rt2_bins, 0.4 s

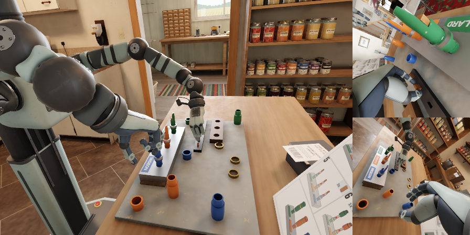R 563 -271 219, -2 1 -100, 58 81 0, 31, tips 12 18 104, 20 61 105, 5 62 105, -9 34 55. L 630 81 38, 21 0 -98, 1 100 0, 9, tips 13 -24 104, 13 -56 105, 5 -36 62, -8 -34 56. Base. Camera 717 -565 460, -23 86 -45, 97 22 -8

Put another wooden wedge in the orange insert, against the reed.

0 128 128 128 128 128 128 156 128 128 128 128 128 128 128 128 128 128 128 128 128 128 128 128 128 128 244 128 124 128 127 131 128 128 128 128 128 128 128 128 128 128
